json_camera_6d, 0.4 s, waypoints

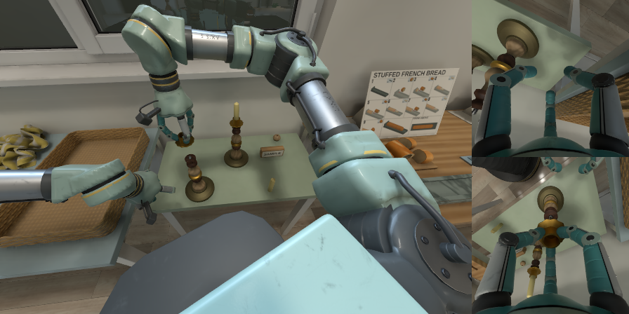R -157 -63 471, 0 67 74, -58 -61 55, 23, tips 0 -18 146, 17 10 146, -18 11 146. L -256 111 527, -3 27 96, -54 81 -24, 50, tips 0 33 147, 29 -17 147, -29 -16 147. Base. Head -29 48. Camera 1319, 0 -67 -74
{"right": {"position": [-0.157, -0.063, 0.471], "rotation": [-0.816, 0.429, -0.387, -0.577, -0.608, 0.545], "gripper": 0.023, "thumb": [0.000, -0.018, 0.146], "index": [0.017, 0.010, 0.146], "middle": [-0.018, 0.011, 0.146]}, "left": {"position": [-0.256, 0.111, 0.527], "rotation": [0.844, 0.522, -0.125, -0.536, 0.808, -0.243], "gripper": 0.050, "thumb": [0.000, 0.033, 0.147], "index": [0.029, -0.017, 0.147], "middle": [-0.029, -0.016, 0.147]}, "base": [0.000, 0.000, 0.000], "head": [-0.501, 0.835]}

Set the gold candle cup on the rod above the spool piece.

{"right": {"position": [-0.157, -0.051, 0.482], "rotation": [-0.817, 0.429, -0.387, -0.577, -0.607, 0.546], "gripper": 0.023, "thumb": [0.000, 0.013, 0.126], "index": [-0.019, -0.012, 0.114], "middle": [0.020, -0.011, 0.113]}, "left": {"position": [-0.257, 0.111, 0.527], "rotation": [0.844, 0.522, -0.124, -0.536, 0.808, -0.243], "gripper": 0.050, "thumb": [0.000, 0.034, 0.147], "index": [0.029, -0.018, 0.147], "middle": [-0.029, -0.017, 0.147]}, "base": [0.000, 0.000, 0.000], "head": [-0.499, 0.835]}
